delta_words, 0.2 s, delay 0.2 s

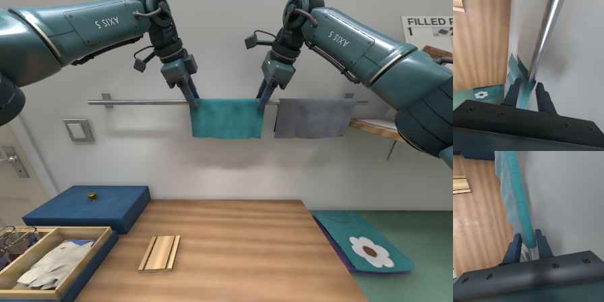R 105 33 489, -26 86 45, 1 -46 89, 29. L -99 29 489, 27 85 46, 0 -48 88, 32. Base. Head 0 22. Camera 467, 0 38 93, 100 0 0

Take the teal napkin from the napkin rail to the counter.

R right 0 close 5 L right 0 close 6 B500500500
